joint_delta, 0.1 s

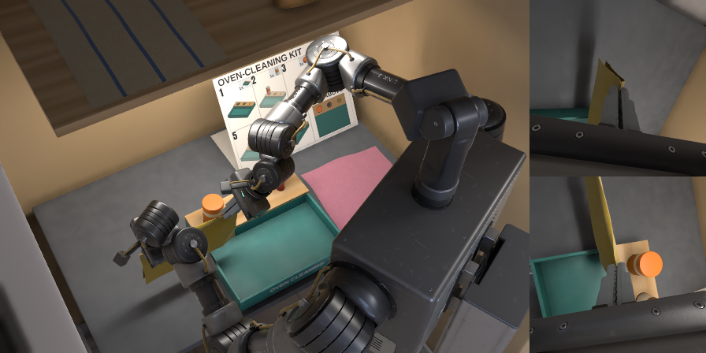R joints 81 15 -102 111 -64 -42 105, 512 -29 1019, 46 25 -85, 86 -35 36, 2. L joints 26 0 -19 100 27 -105 62, 594 170 1015, 35 -9 -93, 86 -36 36, 2. Torso joints 900. Base. Camera -112 699 2306, 37 -52 -77, -81 -59 1

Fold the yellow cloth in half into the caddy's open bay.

R508544490568455495550498 L497497421520505490575498 B500500500
